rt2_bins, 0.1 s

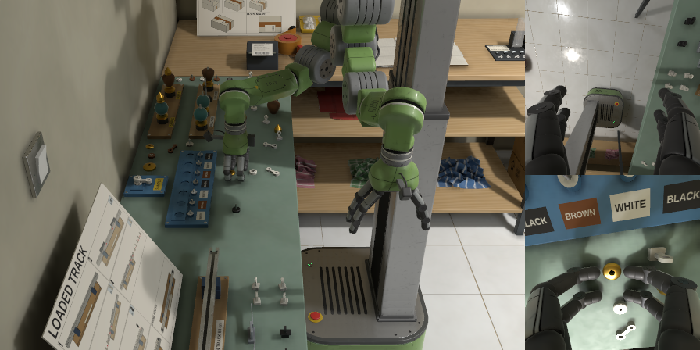R 385 79 -2, 0 -1 -100, -13 -99 1, 29, tips 18 -23 130, 18 22 131, -18 22 131, -18 -22 131. L 54 565 209, 0 0 -100, 100 7 0, 126, tips 18 74 147, 18 -74 147, -18 -74 147, -18 74 147. Base. Camera 305 1602 1016, 0 -83 -56, -100 0 -1

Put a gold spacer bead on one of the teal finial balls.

0 128 128 128 128 128 128 214 128 130 128 128 126 128 128 126 128 128 130 128 128 128 128 128 128 128 0 128 128 128 128 128 128 128 128 128 128 128 128 128 128 128
